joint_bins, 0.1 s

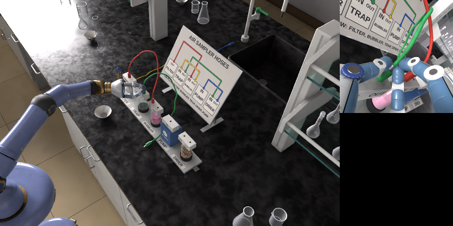R joints -55 73 0 52 77 -69 23, 658 462 1004, 98 -18 -3, -17 -95 25, 7, tips 0 -15 147, 10 7 148, -4 5 146. Torso joints 542. Base. Camera 587 -695 2152, 12 64 -76, 98 -18 0

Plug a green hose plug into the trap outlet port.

128 126 128 130 128 128 128 9 128 129 127 128 128 128 126 127 128 128 128 128 128
